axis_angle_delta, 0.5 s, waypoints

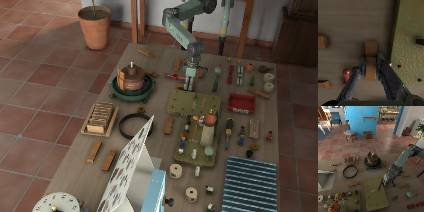R 845 12 26, -1 -8 -100, 100 2 -1, 27. Base. Camera 2412 197 1251, -73 -16 -66, -24 97 2

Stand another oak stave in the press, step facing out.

position: -1.4 -1.8 5.7; rotation: 0.98 0.18 0.12 9.0; gripper: 1.7
base: 0.0 0.0 0.0
